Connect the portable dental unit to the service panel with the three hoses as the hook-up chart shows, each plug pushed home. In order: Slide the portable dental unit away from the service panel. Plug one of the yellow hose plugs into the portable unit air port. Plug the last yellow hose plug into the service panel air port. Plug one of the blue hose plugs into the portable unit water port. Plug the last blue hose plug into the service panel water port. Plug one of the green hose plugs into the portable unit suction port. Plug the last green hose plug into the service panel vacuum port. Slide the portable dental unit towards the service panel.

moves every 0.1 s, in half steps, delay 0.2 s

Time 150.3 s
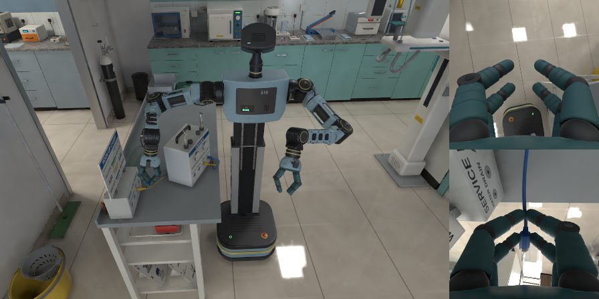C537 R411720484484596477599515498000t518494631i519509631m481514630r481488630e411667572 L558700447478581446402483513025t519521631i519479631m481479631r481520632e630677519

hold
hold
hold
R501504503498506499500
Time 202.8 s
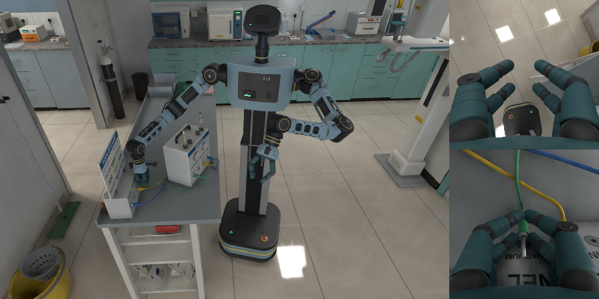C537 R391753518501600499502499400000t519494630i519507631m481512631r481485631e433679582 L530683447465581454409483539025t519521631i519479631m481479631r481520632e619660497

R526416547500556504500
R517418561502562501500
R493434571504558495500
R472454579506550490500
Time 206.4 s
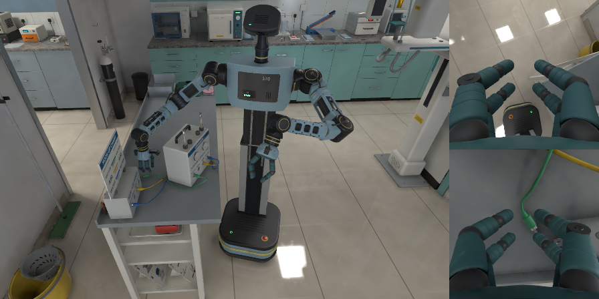C537 R389756546502600500491501400026t519479631i519521631m481520631r481479631e435677602 L530683447465581454409483539025t519521631i519479631m481479631r481520632e619660497

R504508501500488500500t500504499i500493498m500494499r500506499
R504514500499478502500t499500500i500499500m500500501r500500501
R504516500499470502500t500505499i500492498m500493498r500507498
R506516500497462501500t500499501i500502501m500502501r500499501
R508516501498458499500
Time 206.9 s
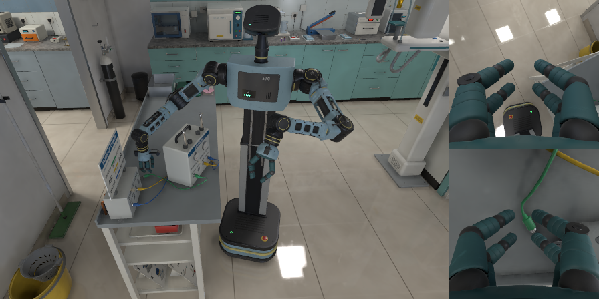C537 R389757546502600501498501400021t518481630i519517631m481518631r481482631e435677602 L530683448465581453409483539025t519521631i519479631m481479631r481520632e619660497

R506518500500458500500t500498501m500503501r500497501
R506520500499462502500
R504526500499472502500
R504532500i500501500
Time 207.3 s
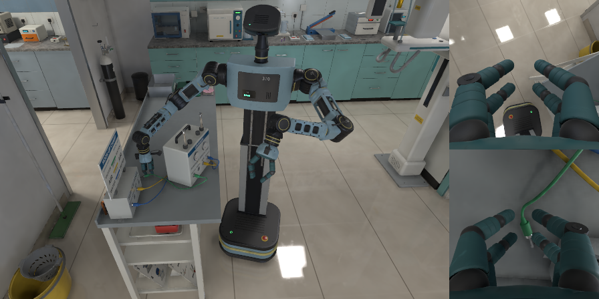C537 R390760546502600500519500402022t519480631i519518631m481519631r481482631e434677601 L530683448465581453409483539025t519521631i519479631m481479631r481520632e619660497

R504530501500492500500
R504526501
hold
R504508501
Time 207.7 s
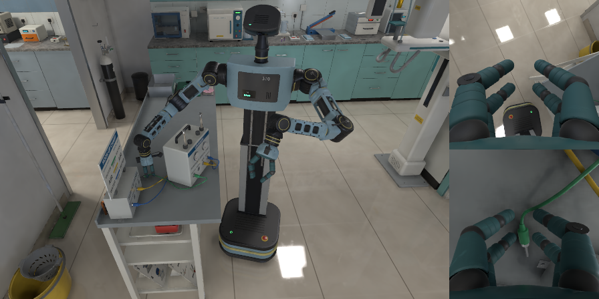C537 R390765546502600500531500405023t519480631i519519631m481519631r481481631e435678599 L530683447465581453409483539025t519521631i519479631m481479631r481520632e619660497

hold
hold
hold
Rt500506500i500494500m500495500r500505500
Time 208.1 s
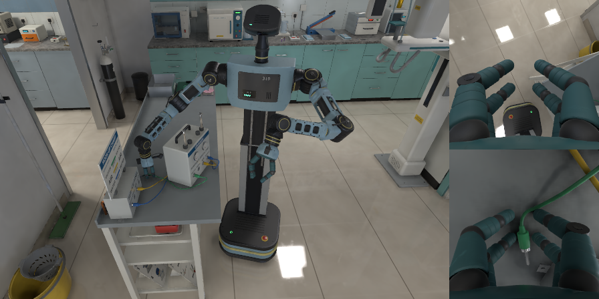C537 R390767546501600501532500405023t519480631i519519631m481519631r481481631e435679598 L530683448465581453409483539025t519521631i519479631m481479631r481520632e619660497

hold
Rt500506500
Rt500506500i500494500m500495500r500505500
Rt500506500i500494500m500495500r500501500
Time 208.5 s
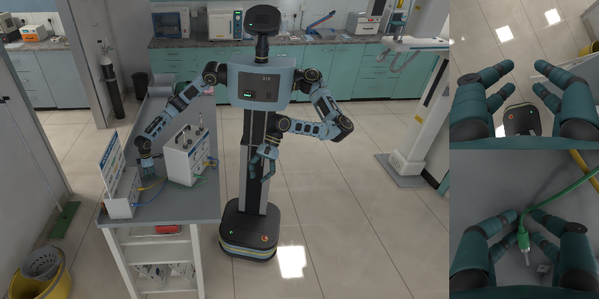C537 R390767546501600501532500405015t519484631i519516631m481517631r481483631e435679598 L530683448465581453409483539025t519521631i519479631m481479631r481520632e619660497

Rt500506500i500494500m500499500
Rt500506500i500494500
Rt500507499i500494499m500501499
Rt500507499i500493499
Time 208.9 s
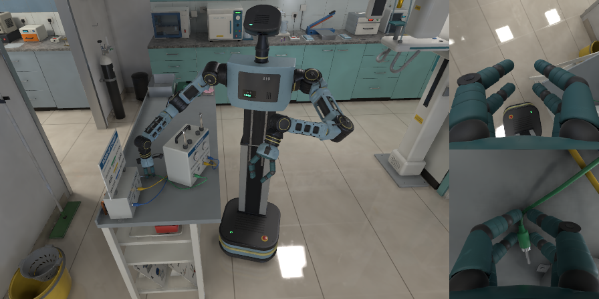C537 R390767546501600500532500405004t519491632i519511632m481515631r481483631e435679598 L530683448465581453409483539025t519521631i519479631m481479631r481520632e619660497

Rt500507499i500493499
Ri500493499
Rt500503499i500492499
Rt500510495i500487494m500491497r500510496
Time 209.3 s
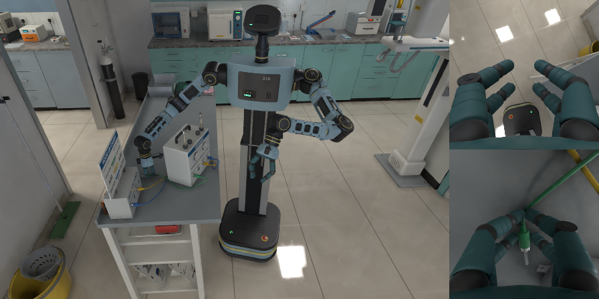C537 R390767546502600501532500405000t519494632i519509632m481516631r481484631e435679598 L530683448465581453409483539025t519521631i519479631m481479631r481520632e619660497

Rt500521487i500470481m500474487r500528486
Rt500531478i500458465m500461474r500540473
Rt500532476i500456460m500459469r500542468
Ri500457461r500541469
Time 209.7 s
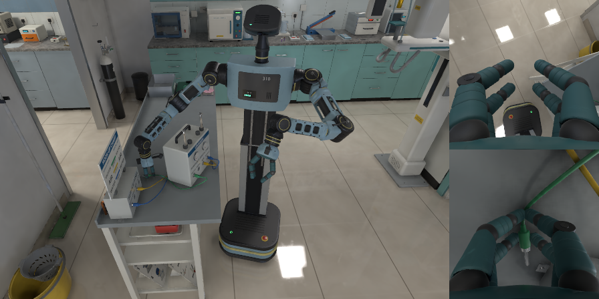C537 R390767546502600500532500405000t519496632i519507632m481514630r481486630e435679598 L530683447465581454409483539025t519521631i519479631m481479631r481520632e619660497

Rt500531477
hold
Rm500459470
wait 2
R500488504
R501470503
R504434500494502500500
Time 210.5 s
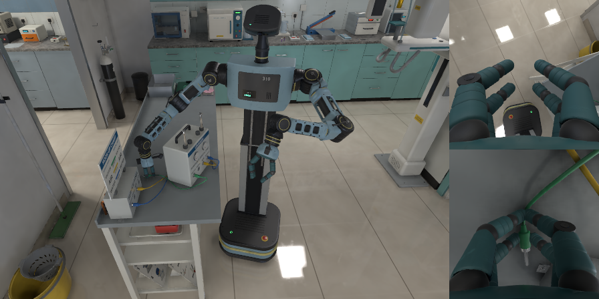C537 R390767546502600500531500405000t519497631i519506632m481514630r481488630e435679598 L530683447465581454409483539025t519521631i519479631m481479631r481520632e619660497

R512404498490504498500
R517380490484506496500
R521368480483508493500
R520364467484510491500
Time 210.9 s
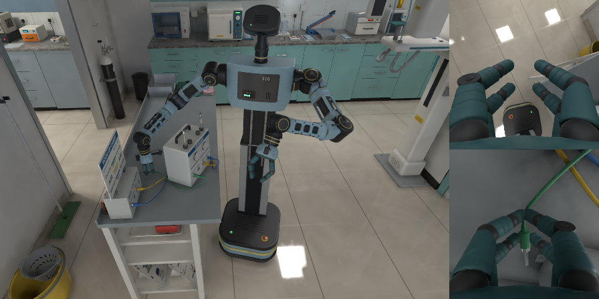C537 R390759546502600498530497405000t519497631i519506632m481514630r481488630e434676603 L530683447465581454409483539025t519521631i519479631m481479631r481520632e619660497

R518368455488512491500
R524384441492512493500
R532404427496514494500
R548438414501514496500t500530478
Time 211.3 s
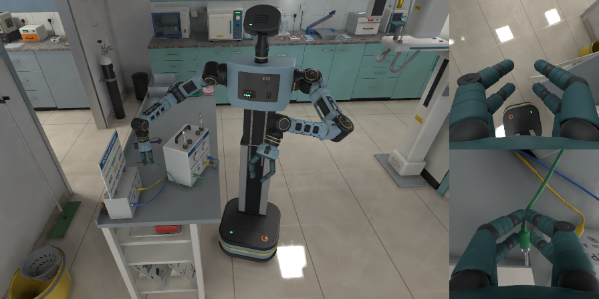C537 R394737541505599489525488404000t519497631i519506632m481514630r481488630e433671610 L530683448465581453409483539025t519521631i519479631m481479631r481520632e619660497

R560474405505512498500
R563514409507512499500
R558546420506512496500
R543580446508514490500
